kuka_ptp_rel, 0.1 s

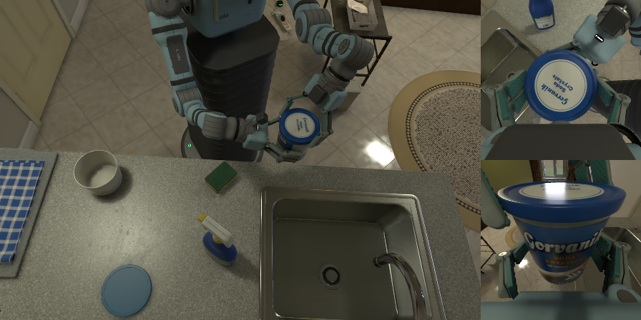R joints 36 7 94 -114 78 -42, 546 -55 230, 48 84 -26, 87 -49 0, 99. L joints 86 -18 38 27 -106 -51, 546 -59 293, 9 -51 -86, -98 -17 0, 108. Torso joints 418. Camera 856 -443 998, -38 26 -89, 48 87 5

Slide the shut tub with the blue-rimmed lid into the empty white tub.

R: PTP_REL {A1 0.04, A2 0.08, A3 -0.08, A4 0.09, A5 -0.02, A6 -0.04}
R: GRIP(120.0)
L: PTP_REL {A1 -0.03, A2 -0.02, A3 0.09, A4 -0.02, A5 -0.05, A6 0.03}
L: GRIP(102.2)
